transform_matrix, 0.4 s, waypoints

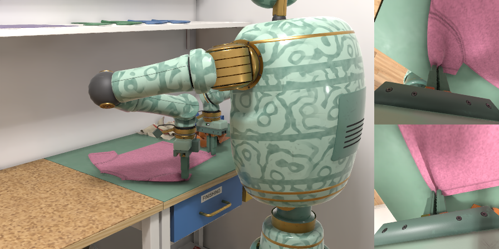R 412 -150 816, -2 0 -100, 100 0 -2, 3. L 318 110 823, -1 0 -100, 47 -88 0, 3. Base. Camera -542 1113 1312, 63 -74 -24, -76 -65 0
right matrix: 0.001 1.000 -0.023 0.412 1.000 -0.001 -0.002 -0.150 -0.002 -0.023 -1.000 0.816; gripper: 0.003
left matrix: 0.883 0.470 -0.005 0.318 0.470 -0.883 -0.005 0.110 -0.007 0.002 -1.000 0.823; gripper: 0.003
base: 0.000 0.000 0.000

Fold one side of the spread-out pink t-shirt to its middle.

right matrix: 0.000 0.994 -0.105 0.420 1.000 0.000 -0.003 -0.150 -0.003 -0.105 -0.994 0.828; gripper: 0.000
left matrix: 0.923 0.384 -0.006 0.332 0.384 -0.923 -0.005 0.108 -0.008 0.002 -1.000 0.853; gripper: 0.000
base: 0.000 0.000 -0.001
